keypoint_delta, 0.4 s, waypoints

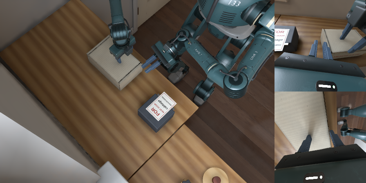R -54 1142 612, 6 100 5, 70 -7 71, 62. L 41 1125 540, -77 40 -49, -51 7 86, 18. Base. Camera 1239, 0 93 36, 100 0 0

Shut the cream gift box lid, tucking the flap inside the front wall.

R479473504499502499505499505 L541515473504499491492471493 B499500500
